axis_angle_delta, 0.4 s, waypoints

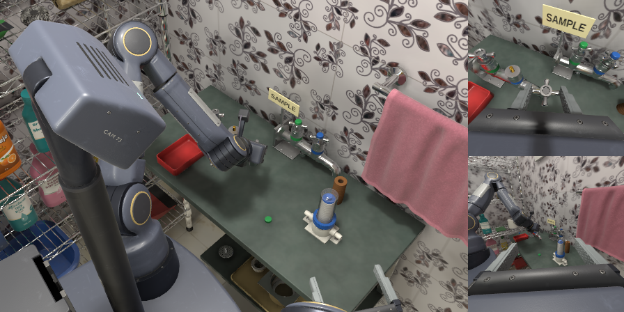R 309 -209 293, 45 89 -7, 89 -44 5, 110. L 481 274 118, 66 38 -65, 50 -87 0, 53. Base. Camera -113 -440 1123, 39 53 -75, 80 -60 0

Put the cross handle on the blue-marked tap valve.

right position: 0.0 0.0 0.0; rotation: -0.62 -0.63 -0.47 0.1
left position: 0.1 7.9 3.6; rotation: 0.05 -0.02 1.00 7.4; gripper: 4.7
base: 0.0 0.0 0.0
